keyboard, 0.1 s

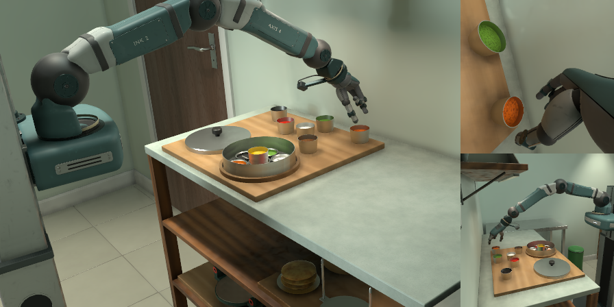R 315 504 1434, 35 91 -23, 53 1 85, 46, tips 15 5 124, 15 88 126, 6 44 74. Camera 606, -4 38 92, 99 10 0

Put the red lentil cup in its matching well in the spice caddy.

-
